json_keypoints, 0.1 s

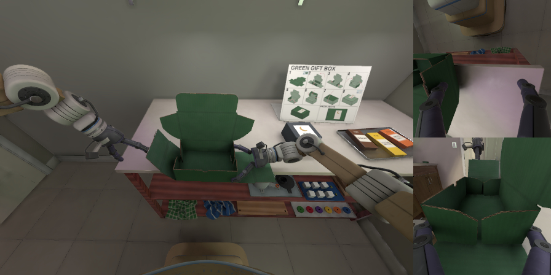R 446 -96 832, 2 97 -26, 100 -2 0, 126, tips 0 -88 137, 0 79 141. L 425 271 895, 7 -36 -93, 6 93 -36, 126, tips 0 75 146, 0 -74 147. Base. Head 0 45. Camera 109 1 1313, 70 0 -71, 0 -100 0
{"right": {"points": [443.6, -211.5, 863.4, 372.7, -94.2, 832.3, 518.8, -97.0, 831.9], "thumb": [0.0, -87.6, 136.6], "index": [0.0, 79.5, 141.0]}, "left": {"points": [417.1, 314.9, 1006.9, 429.4, 339.4, 869.1, 420.6, 203.3, 921.6], "thumb": [0.0, 74.8, 145.6], "index": [0.0, -73.8, 146.5]}, "base": [0.0, 0.0, 0.000], "head": [0.001, 0.787]}

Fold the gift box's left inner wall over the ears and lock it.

{"right": {"points": [443.7, -211.2, 863.4, 372.6, -94.0, 832.4, 518.7, -96.6, 832.0], "thumb": [0.0, -88.6, 136.7], "index": [0.0, 80.0, 141.5]}, "left": {"points": [424.8, 307.3, 1007.0, 437.2, 324.7, 868.1, 427.0, 191.6, 927.3], "thumb": [0.0, 74.7, 145.6], "index": [0.0, -76.1, 145.3]}}
